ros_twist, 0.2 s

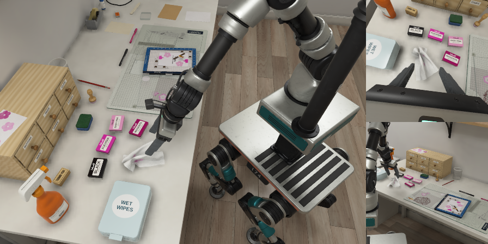R 211 566 95, 29 35 -89, 77 -64 0, 84. Camera -300 795 900, 50 -36 -79, -58 -81 0

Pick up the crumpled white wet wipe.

twist: {linear: {x: 0.022, y: 0.053, z: -0.132}, angular: {x: -0.02, y: -0.01, z: 0.09}}
gripper: {position: 0.081}
